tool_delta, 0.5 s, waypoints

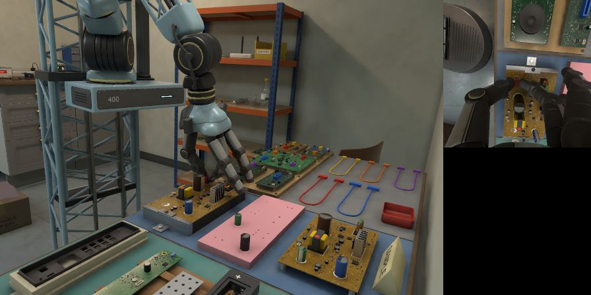R -22 260 732, 10 99 13, 85 -2 -53, 5, tips 0 -16 175, 30 96 176, 0 12 177, -30 106 172. Camera 315, 1 26 97, 100 -5 0

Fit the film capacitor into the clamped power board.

R499500506500500500495t500519491i500501500m500473486r500503498
